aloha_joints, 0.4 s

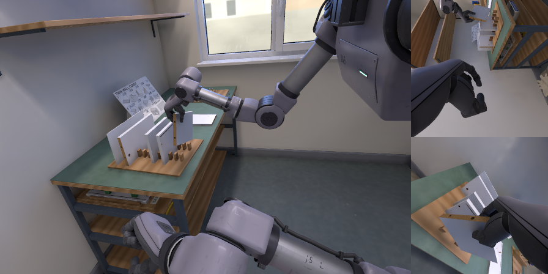R joints 28 7 85 -8 -75 -9, 616 -379 1026, -1 -33 -94, 100 1 -2, 10, tips 16 34 124, 22 59 125, 5 58 126, -12 56 121, -29 53 109. L joints -15 9 128 34 -45 -81, 479 245 1025, 80 20 -57, -38 90 -21, 6, tips 16 -31 108, 22 -62 110, 5 -43 74, -11 -40 66, -27 -38 59. Torso joints 577. Base. Camera 227 471 1417, 27 -84 -47, -96 -25 -11
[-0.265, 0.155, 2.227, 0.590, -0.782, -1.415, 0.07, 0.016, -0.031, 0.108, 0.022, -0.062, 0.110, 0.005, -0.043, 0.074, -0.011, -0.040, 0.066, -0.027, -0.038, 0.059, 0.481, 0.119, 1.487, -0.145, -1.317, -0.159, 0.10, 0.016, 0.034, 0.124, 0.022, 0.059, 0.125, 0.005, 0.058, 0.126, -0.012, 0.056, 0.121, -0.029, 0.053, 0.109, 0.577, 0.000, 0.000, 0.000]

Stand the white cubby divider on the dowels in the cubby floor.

[-0.264, 0.152, 2.227, 0.588, -0.783, -1.416, 0.07, 0.016, -0.031, 0.108, 0.022, -0.062, 0.110, 0.005, -0.043, 0.074, -0.011, -0.040, 0.066, -0.027, -0.038, 0.059, 0.386, 0.312, 1.650, 0.285, -1.389, -0.030, 0.00, 0.020, 0.070, 0.104, 0.019, 0.038, 0.116, 0.005, 0.046, 0.120, -0.012, 0.051, 0.119, -0.030, 0.053, 0.109, 0.577, 0.000, 0.000, 0.000]
